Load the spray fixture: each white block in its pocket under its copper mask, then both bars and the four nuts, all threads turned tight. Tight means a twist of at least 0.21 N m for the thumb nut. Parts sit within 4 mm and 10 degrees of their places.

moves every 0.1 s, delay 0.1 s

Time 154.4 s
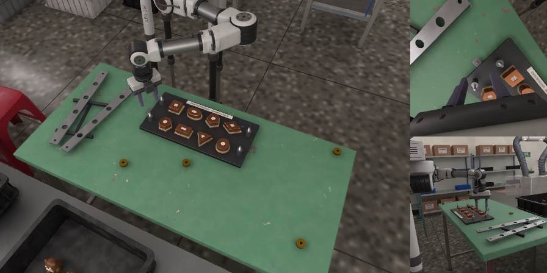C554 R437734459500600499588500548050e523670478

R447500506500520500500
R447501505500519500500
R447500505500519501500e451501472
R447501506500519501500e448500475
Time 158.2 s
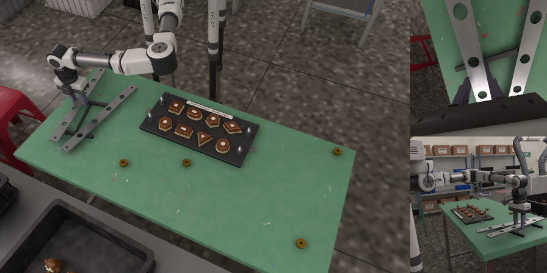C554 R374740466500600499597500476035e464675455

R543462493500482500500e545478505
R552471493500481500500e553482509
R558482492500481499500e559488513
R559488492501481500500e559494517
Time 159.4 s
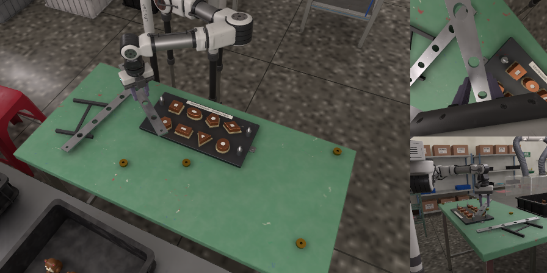C554 R443726456500600499585501553035e529668485

R560499491500481500500e534501546
R560500492501482500500e530502546
R560501492500481499500e526501545
R560503492500481499500e522503543
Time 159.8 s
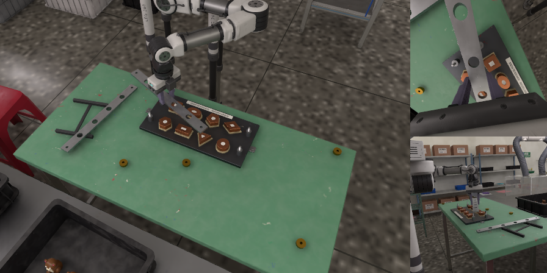C554 R464726453499600500570501571035e540669499

R558504492500482500500e518502541
R555507492500483500500
R547511494500485500500
R537514495500488500500
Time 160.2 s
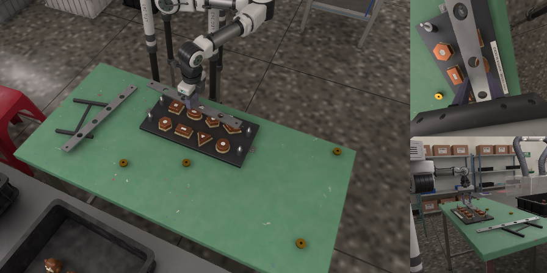C554 R490730449500600499548501588035e549671518

R522516497
R509516499500498499500
R502510500
hold
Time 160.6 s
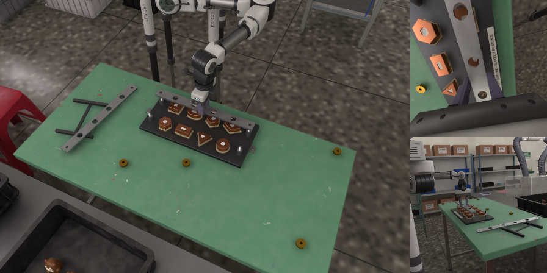C554 R496736448500600500543500590035e550675521

R499499500
hold
hold
R500500500
R501502499499500500500
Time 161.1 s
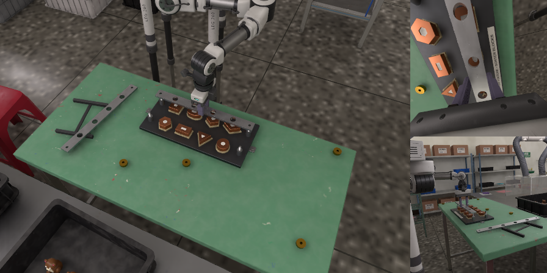C554 R495736448500600499543500590035e550675521

R501504499e500498501
R500505500
R499504500
R499504500
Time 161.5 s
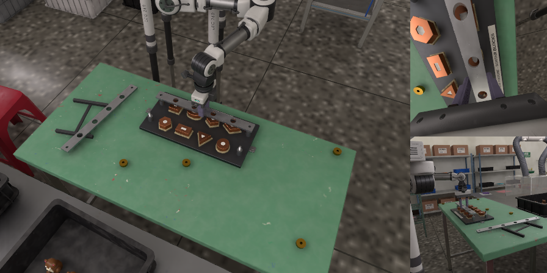C554 R496738448501600499543501590035e550675521

R500505500
R500506500
R500506500
R500505500
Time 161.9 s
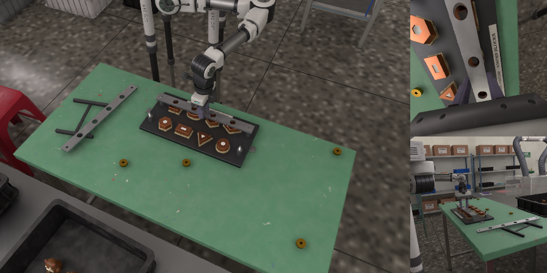C554 R496741448500600499543501590035e550676521

R500505501
R500505501
R500504500
hold
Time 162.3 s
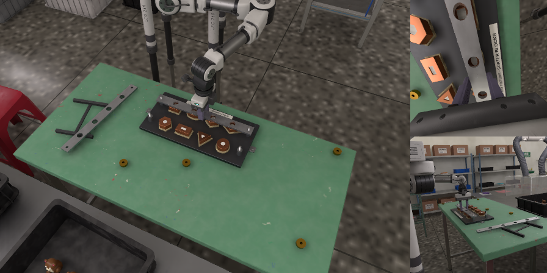C554 R496743448500600499543501590035e550678521

hold
R500499500
hold
hold
hold
hold
hold
R500500500500500500511
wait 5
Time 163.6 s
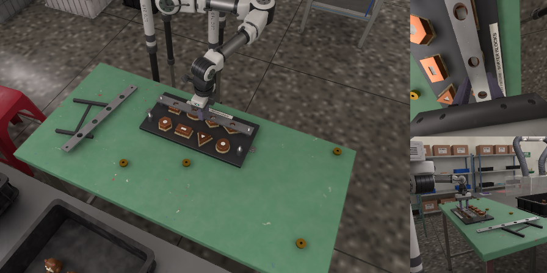C554 R496743448500600499543501590035e550678521

hold
hold
hold
hold
R497489500500499500504
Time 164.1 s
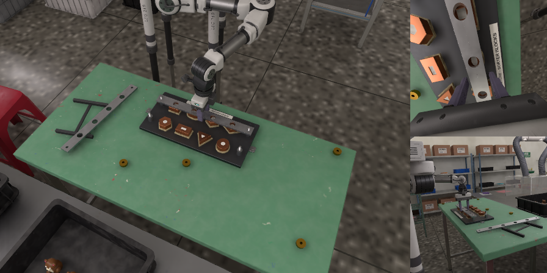C554 R496743448500600499543501590046e550678521

R492479501500496500500
R478476501500490501500
R464483501500484501500
R455489502501482501500e490490471
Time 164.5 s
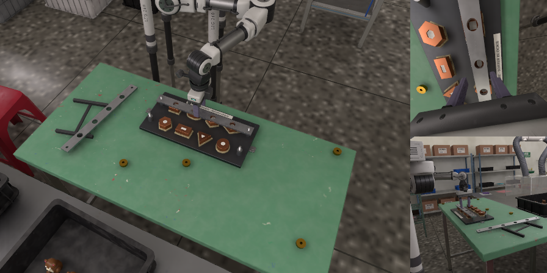C554 R490735449500600498534502594050e549675519

R453493502501481500500
R453495502500481501500
R453497502500481501500
R454498502500481501500
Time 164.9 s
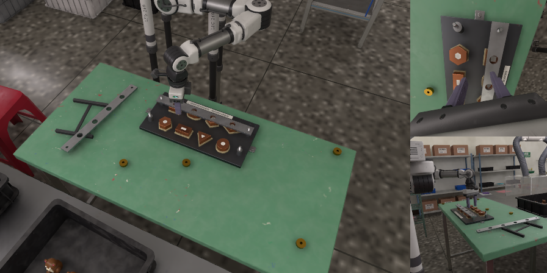C554 R468732450499600498505502600050e543672503

R453499502500481501500e478495464
R453499502500480501500e475493464
R453500502500480501500
R453500502500481501500
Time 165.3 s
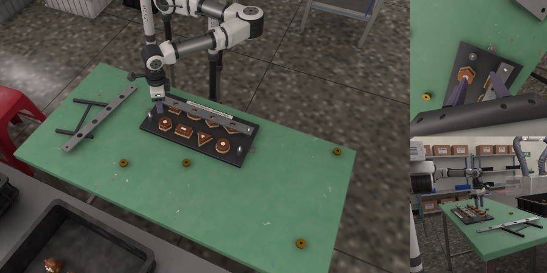C554 R449732451499600498477502597050e533670488

R454500502500481501500
R454500502500481501500e465495467
R453501502500480501500
R453501502499481501500
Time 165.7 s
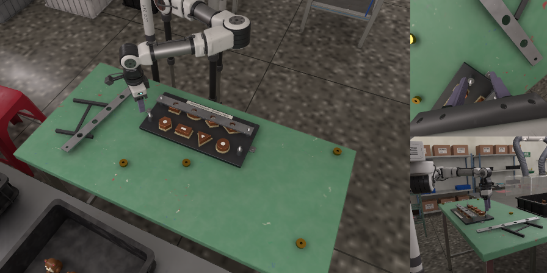C554 R430732451498600497452501588050e519669475

R453502502499481501500
R454504501499481500500
R454506501500480500500e457499476
R455509502500481501500e456501479
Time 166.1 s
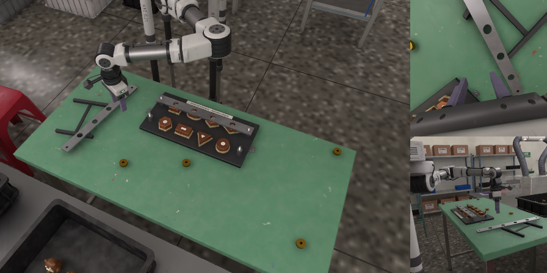C554 R411734452499600496431502572050e502669464

R457512502499481501500e457504482
R464518502499484501500e463509486
R474522501499488500500e474510491
R486521500500494500500
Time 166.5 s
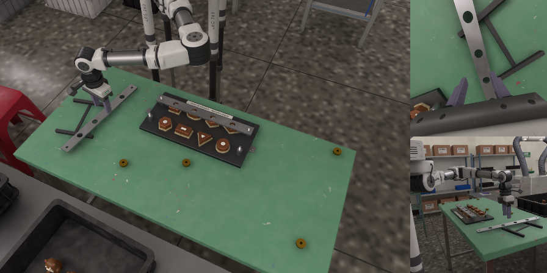C554 R396740453499600495416502555050e487672458

R494516500
R499508500
R500504501
hold
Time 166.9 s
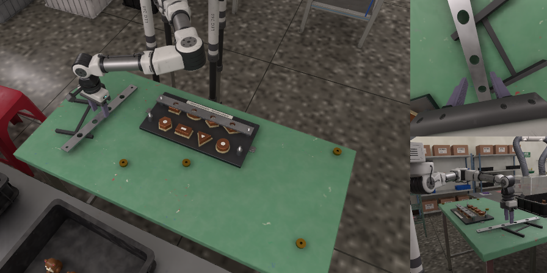C554 R395745453499600495415502553050e485675457

R500500500
hold
R500503500
R500508500
R500512500
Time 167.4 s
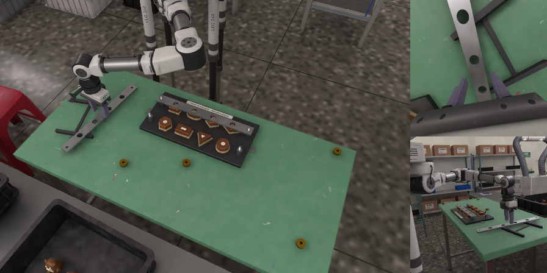C554 R395746453499600495415502553050e485676457

R500513500
R500510500
hold
hold
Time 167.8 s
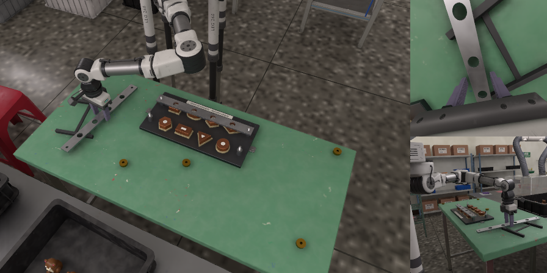C554 R395750453499600495415502553050e485678457

R500500500500499500460
R500500500500499500460
R500500500500500500460
hold
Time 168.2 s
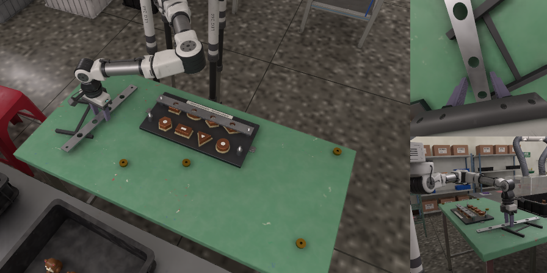C554 R395750453499600495415502553050e485678457

R500500500500500500460
R500500500500500500464
hold
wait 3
R502486499500503500500
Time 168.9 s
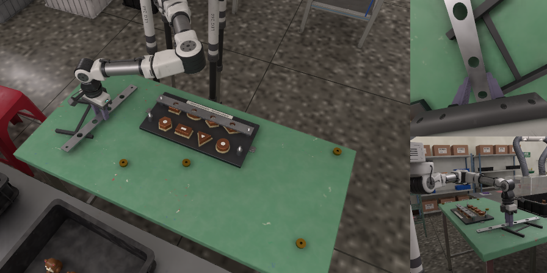C554 R395750453499600495415502553035e485678457

R504472498500507500500e508483503
R512461496500513500500e517477506
R521458495501518500500e524479509
R532462491501520500500e533484513
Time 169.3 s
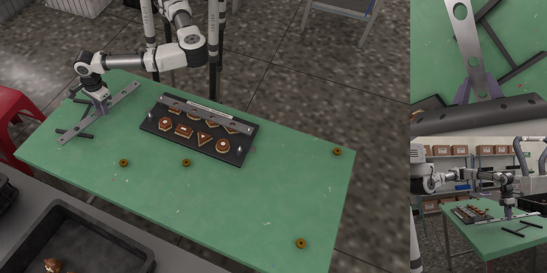C554 R398739452498600495423502564035e488673458

R539471489501520500500e537490516
R544480488500520500500e539495519
R546485487500520499500e540496521
R548490487500520499500e540501523
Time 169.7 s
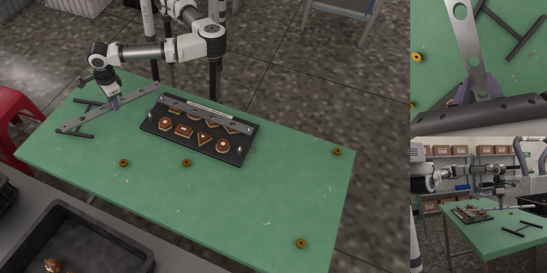C554 R416727447498600497447501585035e507668467

R549493487501520499500e537501524
R549497487501520499500e536505525
R549499486500520499500e532505525
R549499486500520500500e530505526
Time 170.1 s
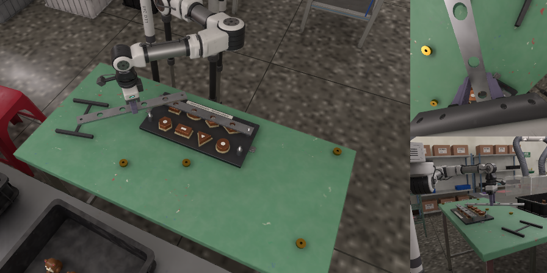C554 R434726442498600498470501596035e518669474

R549499487500520499500e527502526
R549500487500520499500e524504525
R549501487500520499500e521504524
R549501486500520499500e520504524
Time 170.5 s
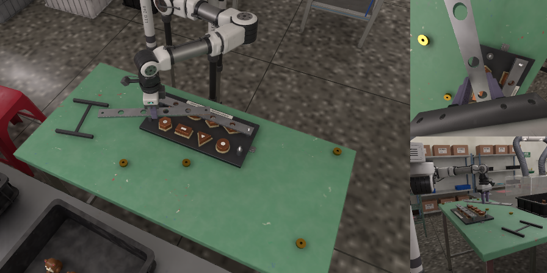C554 R456726436499600499502501600035e532671487

R549502487500520499500e518506523
R548504486500520499500e516508521
R547507487500519499500e515507521
R542511489499517499500e511506517
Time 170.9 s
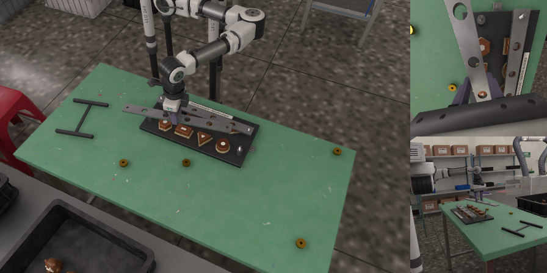C554 R476728430500600500530500595035e539674496

R535514491499514499500e509508514
R521516494500508500500e506508506
R509516497500503500500
R502510499
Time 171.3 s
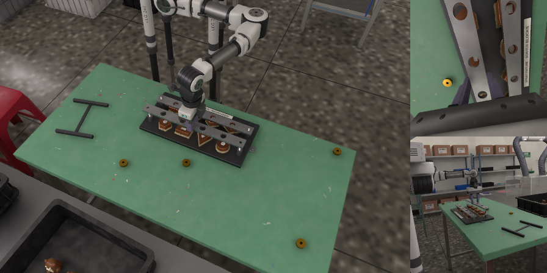C554 R486734428500600500543500590035e541677500

hold
hold
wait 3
R499501500
R499503500499500500500
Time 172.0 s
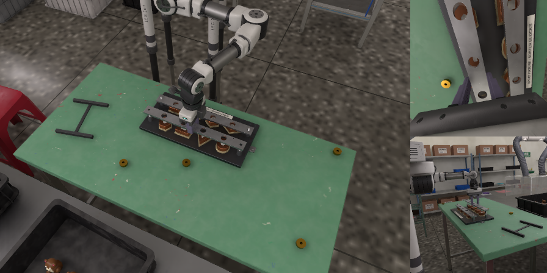C554 R486736427500600499543501590035e541678500

R500505500
R500505500
R500505500
R500505500
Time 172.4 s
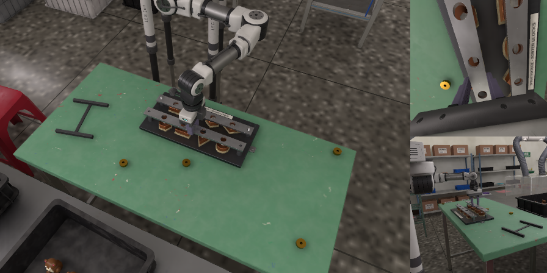C554 R486738427500600498543502590035e541680500

R500505501
R500505501
R500505500
R500505500
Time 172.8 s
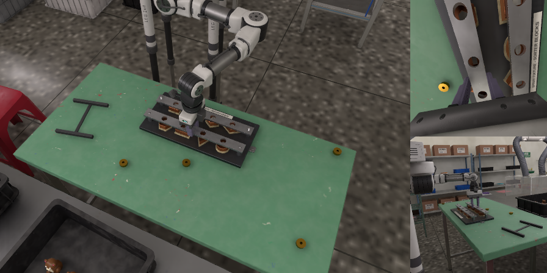C554 R486740427500600498543501590035e541681500

R500505500
R500505500
R500503500
hold
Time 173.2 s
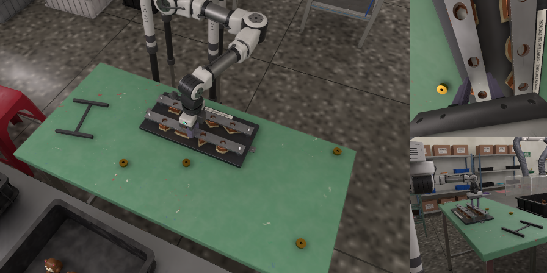C554 R486742427501600498543501590035e541682500

R500499500
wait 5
R500500500500500500511
hold
hold
hold
hold
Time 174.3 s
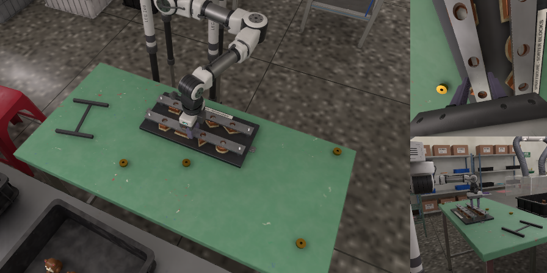C554 R486742427501600498543501590046e541682500

hold
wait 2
R497489499500499500497
R493479497500497500500
R479476490500492500500
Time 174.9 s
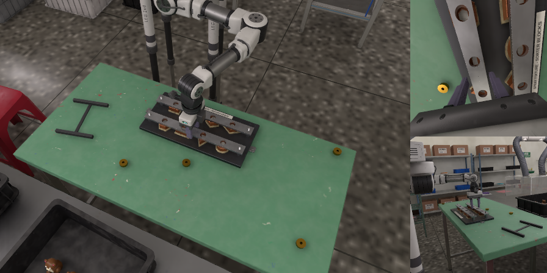C554 R485738427500600498541502591046e541681499

R465481484501487500500
R454487479501484500500e474491463
R452492477500483500500e469492461
R451496477500483500500e466494462
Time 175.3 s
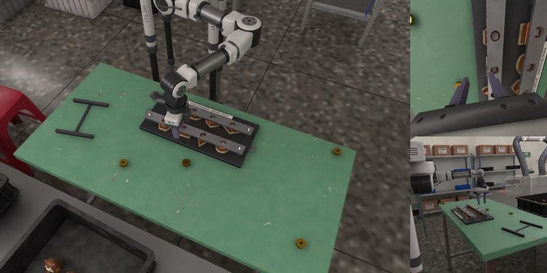C554 R468732419500600499522501598043e531677485

R450499477500484500500
R450500477500484500500
R450501477500483500500
R451504477500483500500e457500470
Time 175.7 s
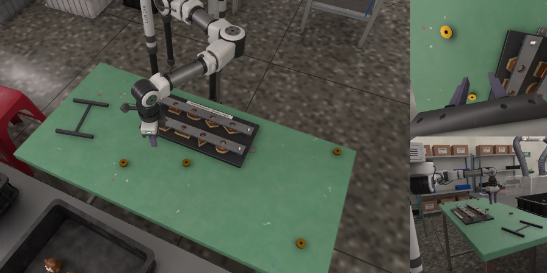C554 R448732410501600499498501600043e515677471

R451507477499483500500e456500473
R454511478499484500500
R459515481500485501500
R469520486500488501500
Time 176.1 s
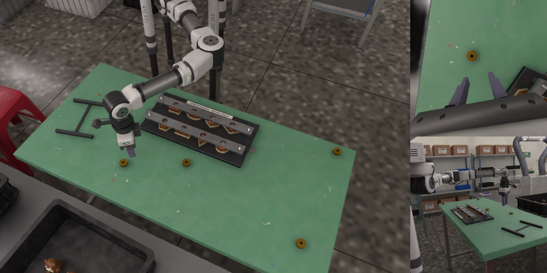C554 R429736402500600500476500597043e497679461

R479522490499492500500
R489521495499496500500
R496517498e496506499
R500510500
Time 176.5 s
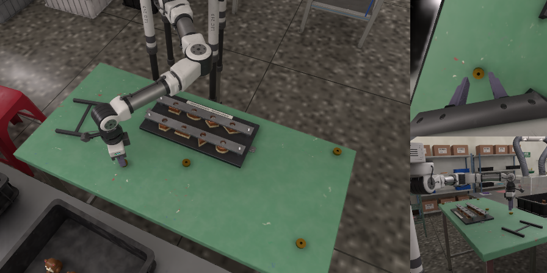C554 R423743399500600499468501595043e491683459

hold
hold
hold
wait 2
R500506500
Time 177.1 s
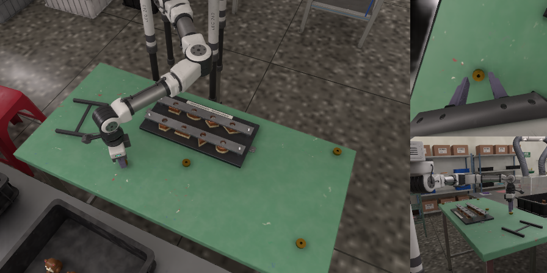C554 R423745399500600499468501595043e491683459

R500512500
R500515500500501500500
R500512500
R500507500
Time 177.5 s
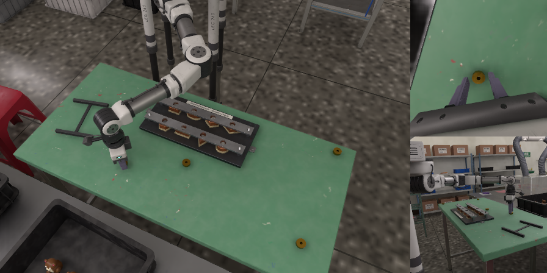C554 R423749399500600499469501595043e491686459

hold
hold
R500500500500500500460
R500500500500500500460
R500500500500500500460
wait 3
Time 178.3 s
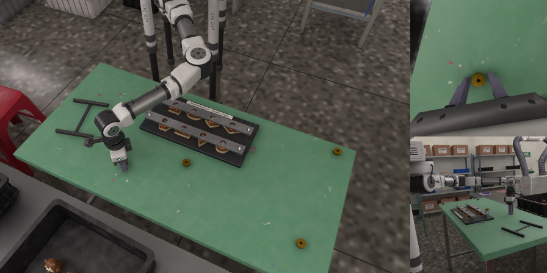C554 R423751399500600499469501595036e491686459

R500500500500500500463
hold
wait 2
R500488500500498500500
R501474502500496500500e502485499
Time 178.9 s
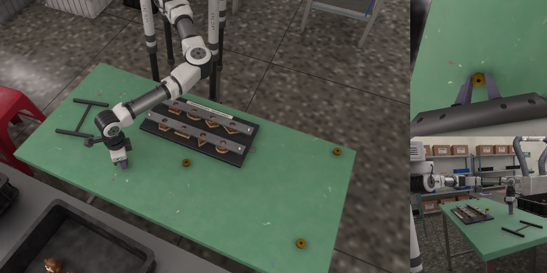C554 R423749399500600499468501595028e491686459

R504460508500492500500
R507455516500489500500
R512456526500487500500e526478511
R515464536501486500500e532480515
